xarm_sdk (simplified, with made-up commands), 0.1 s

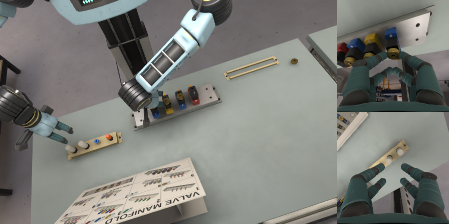R 413 -301 170, 0 0 -100, -61 -79 0, 33, tips 18 -24 131, 19 25 131, -19 25 131, -19 -24 131. L 371 29 120, -41 12 -90, -30 -95 0, 20, tips 19 19 131, 19 -18 130, -19 -7 127, -19 7 127. Base. Camera 765 67 763, -45 1 -89, 29 95 -14
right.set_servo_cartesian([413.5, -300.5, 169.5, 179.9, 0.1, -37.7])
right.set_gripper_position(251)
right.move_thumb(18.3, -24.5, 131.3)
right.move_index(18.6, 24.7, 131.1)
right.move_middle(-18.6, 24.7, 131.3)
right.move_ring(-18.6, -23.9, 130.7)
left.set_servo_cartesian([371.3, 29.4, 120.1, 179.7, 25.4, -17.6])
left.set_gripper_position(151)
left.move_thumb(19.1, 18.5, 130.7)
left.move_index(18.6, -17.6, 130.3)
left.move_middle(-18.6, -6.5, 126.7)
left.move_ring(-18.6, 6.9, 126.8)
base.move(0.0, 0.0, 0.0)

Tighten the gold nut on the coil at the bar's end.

right.set_servo_cartesian([412.9, -300.2, 170.1, 179.9, 0.1, -37.7])
right.move_index(18.6, 23.9, 131.4)
right.move_middle(-18.6, 24.6, 131.4)
right.move_ring(-18.6, -23.8, 130.6)
left.set_servo_cartesian([374.2, 37.8, 120.1, 180.2, 25.6, -52.9])
left.set_gripper_position(37)
left.move_thumb(18.7, 8.6, 127.0)
left.move_index(18.6, -5.0, 125.7)
left.move_middle(-18.6, -3.9, 125.4)
left.move_ring(-18.6, 4.4, 125.7)
base.move(-0.1, 0.0, 0.0)
